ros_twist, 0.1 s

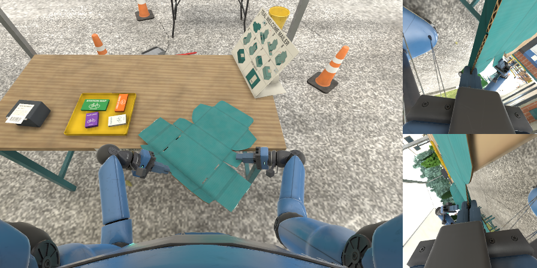R 478 -167 823, 18 93 -31, -27 -26 -93, 6. L 406 143 865, 4 -75 -66, 60 -51 61, 3. Base. Head 0 57. Camera 100 0 1609, 54 0 -84, 0 -100 0

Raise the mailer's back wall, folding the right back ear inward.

right_twist: {linear: {x: -0.005, y: 0.001, z: 0.015}, angular: {x: -0.22, y: -0.13, z: 0.00}}
right_gripper: {position: 0.000}
left_twist: {linear: {x: 0.000, y: 0.000, z: 0.000}, angular: {x: 0.00, y: 0.00, z: 0.00}}
left_gripper: {position: 0.000}
cmd_vel: {linear: {x: 0.000, y: 0.000}, angular: {z: 0.00}}
head: {pan: 0.00, tilt: 0.00}
